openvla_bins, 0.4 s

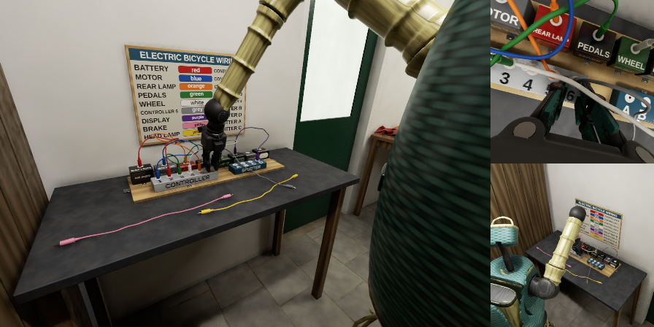R -138 2 874, -19 77 61, 85 -18 49, 22. Base. Camera 408, 3 -93 -37

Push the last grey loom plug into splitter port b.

129 120 122 128 128 128 49 128 128 128
